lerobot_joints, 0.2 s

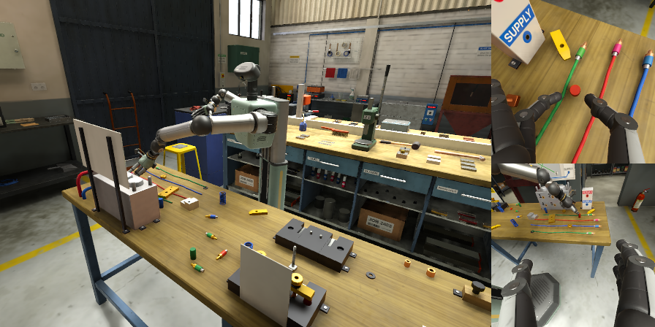R joints 102 143 -73 127 -68 54 148, 256 -459 303, 66 58 -48, 66 -76 -2, 126, tips 0 -75 145, 23 74 147, 0 74 147, -23 74 147. L joints 93 6 -112 68 -38 -9 -155, 729 -91 65, 51 -35 -79, -61 -79 -5, 35, tips 0 27 145, 23 -103 129, 0 -25 147, -23 -103 129. Torso joints 717. Base. Camera 699 1410 655, -37 -86 -35, -92 39 2
{"right_j1.pos": 102.3, "right_j2.pos": 142.9, "right_j3.pos": -73.2, "right_j4.pos": 126.7, "right_j5.pos": -68.0, "right_j6.pos": 54.3, "right_j7.pos": 147.9, "right_grip.pos": 100, "right_thumb_x.pos": 0.0, "right_thumb_y.pos": -75.3, "right_thumb_z.pos": 145.1, "right_index_x.pos": 23.0, "right_index_y.pos": 73.6, "right_index_z.pos": 146.7, "right_middle_x.pos": 0.0, "right_middle_y.pos": 73.6, "right_middle_z.pos": 146.7, "right_ring_x.pos": -23.0, "right_ring_y.pos": 73.6, "right_ring_z.pos": 146.7, "left_j1.pos": 93.0, "left_j2.pos": 5.7, "left_j3.pos": -112.0, "left_j4.pos": 68.2, "left_j5.pos": -37.9, "left_j6.pos": -8.7, "left_j7.pos": -154.6, "left_grip.pos": 28, "left_thumb_x.pos": 0.0, "left_thumb_y.pos": 27.3, "left_thumb_z.pos": 145.0, "left_index_x.pos": 23.0, "left_index_y.pos": -103.2, "left_index_z.pos": 128.6, "left_middle_x.pos": 0.0, "left_middle_y.pos": -25.4, "left_middle_z.pos": 146.6, "left_ring_x.pos": -23.0, "left_ring_y.pos": -103.2, "left_ring_z.pos": 128.6, "t1.pos": 716.9, "forward.pos": 0.0, "left.pos": 0.0, "turn_left.pos": 0.0}

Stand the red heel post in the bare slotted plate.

{"right_j1.pos": 102.3, "right_j2.pos": 142.9, "right_j3.pos": -73.2, "right_j4.pos": 126.6, "right_j5.pos": -68.0, "right_j6.pos": 54.2, "right_j7.pos": 147.8, "right_grip.pos": 100, "right_thumb_x.pos": 0.0, "right_thumb_y.pos": -75.3, "right_thumb_z.pos": 145.1, "right_index_x.pos": 23.0, "right_index_y.pos": 73.6, "right_index_z.pos": 146.8, "right_middle_x.pos": 0.0, "right_middle_y.pos": 73.6, "right_middle_z.pos": 146.8, "right_ring_x.pos": -23.0, "right_ring_y.pos": 73.6, "right_ring_z.pos": 146.8, "left_j1.pos": 91.6, "left_j2.pos": 3.5, "left_j3.pos": -112.5, "left_j4.pos": 64.6, "left_j5.pos": -37.0, "left_j6.pos": -7.9, "left_j7.pos": -155.4, "left_grip.pos": 28, "left_thumb_x.pos": 0.0, "left_thumb_y.pos": 27.2, "left_thumb_z.pos": 145.1, "left_index_x.pos": 23.0, "left_index_y.pos": -103.3, "left_index_z.pos": 128.9, "left_middle_x.pos": 0.0, "left_middle_y.pos": -25.8, "left_middle_z.pos": 146.7, "left_ring_x.pos": -23.0, "left_ring_y.pos": -103.3, "left_ring_z.pos": 128.9, "t1.pos": 716.9, "forward.pos": -0.2, "left.pos": -0.1, "turn_left.pos": 0.0}
